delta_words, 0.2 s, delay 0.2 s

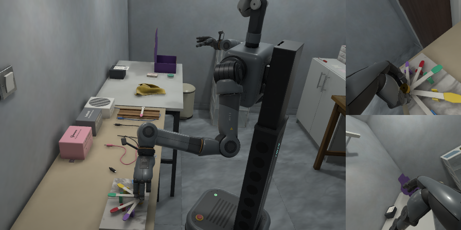R 187 433 1853, -96 26 13, 11 -10 99, 96, tips 17 -13 122, 29 106 123, 6 107 125, -18 107 121. L -83 746 802, 0 100 0, 0 0 100, 27, tips 17 -25 123, 25 -68 125, 6 -69 124, -13 -41 66. Camera 818, 2 46 89, 100 -5 0

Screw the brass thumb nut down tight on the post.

R right 0 L right 0 cw 2 close 20t500497500i499505500m500506500r500500500
